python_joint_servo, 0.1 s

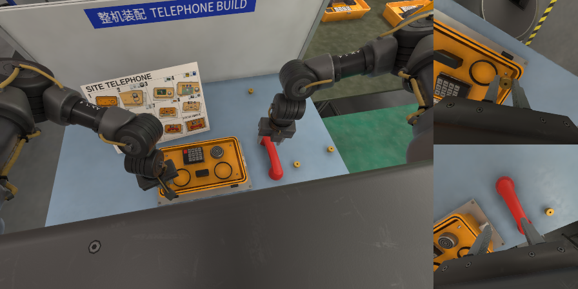R joints 83 38 -116 118 -65 -19 2, 400 -260 933, 0 1 -100, -26 -96 -1, 62. L joints 78 14 -119 127 -71 -29 37, 310 135 917, 0 0 -100, -27 96 0, 26. Torso joints 884. Base. Camera 112 -12 1559, 44 -7 -89, -17 -99 0
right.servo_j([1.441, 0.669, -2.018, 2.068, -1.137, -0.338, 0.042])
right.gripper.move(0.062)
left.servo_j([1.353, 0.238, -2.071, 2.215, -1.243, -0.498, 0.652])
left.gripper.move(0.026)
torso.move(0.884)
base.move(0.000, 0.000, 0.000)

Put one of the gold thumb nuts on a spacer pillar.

right.servo_j([1.441, 0.671, -2.018, 2.069, -1.136, -0.339, 0.041])
left.servo_j([1.344, 0.238, -2.074, 2.206, -1.240, -0.505, 0.643])
left.gripper.move(0.015)
